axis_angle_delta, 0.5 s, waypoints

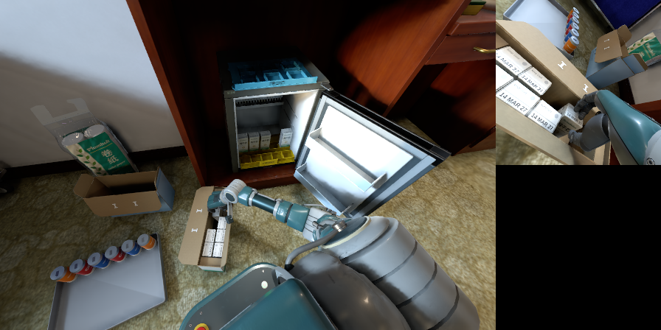R 483 -115 144, 6 -15 -99, 58 81 -9, 32, tips 15 25 124, 24 77 126, 6 68 125, -9 40 66, -21 39 60. Base. Head -32 52. Camera 115 -42 938, 52 -32 -79, -53 -85 0

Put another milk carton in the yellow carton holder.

position: -0.3 -0.1 -0.4; rotation: 0.82 -0.57 0.00 19.3; gripper: 3.5; thumb: 0.0 -0.4 0.0; index: -0.1 -0.5 0.0; middle: 0.0 0.5 0.1; ring: 0.0 0.0 0.0; little: 0.0 0.0 0.0
base: 0.0 0.0 0.0
head: 0.1 0.0
